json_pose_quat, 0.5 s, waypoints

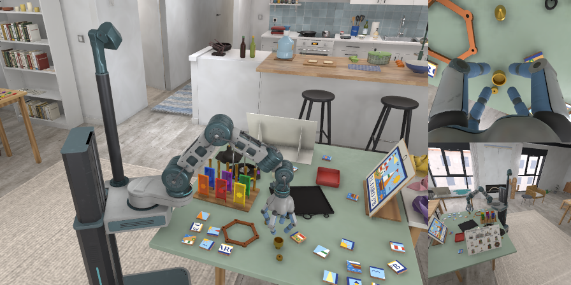R 591 -228 894, 0 0 -100, 70 -72 0, 55, tips 0 -37 157, 37 0 157, 0 37 157, -37 0 157. Base. Camera 144 -1192 1801, 17 88 -45, 98 -19 0
{"arm": {"position": [0.591, -0.228, 0.894], "rotation": [0.000, -0.927, -0.375, 0.002], "gripper": 0.055, "thumb": [0.000, -0.037, 0.157], "index": [0.037, 0.000, 0.157], "middle": [0.000, 0.037, 0.157], "ring": [-0.037, 0.000, 0.157]}, "base": [0.000, 0.000, 0.000]}

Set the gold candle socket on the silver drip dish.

{"arm": {"position": [0.590, -0.257, 0.870], "rotation": [-0.003, -0.928, -0.373, -0.002], "ring": [-0.038, 0.000, 0.157]}}
